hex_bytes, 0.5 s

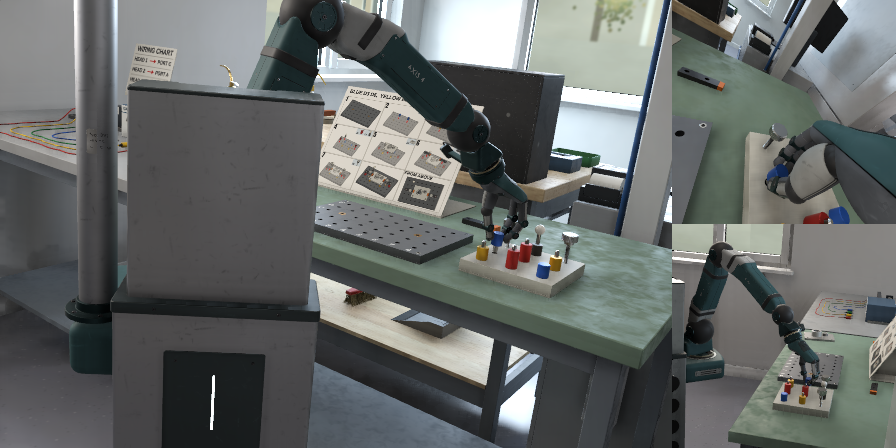R 349 359 1269, -3 99 10, 96 0 28, 14, tips 15 33 124, 22 62 126, 4 62 125. Base. Camera 1272, 2 28 96, 100 -9 0

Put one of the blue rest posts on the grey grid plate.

C3E57C75A84B8005C8FFB8008008008008008008037F3802800800800
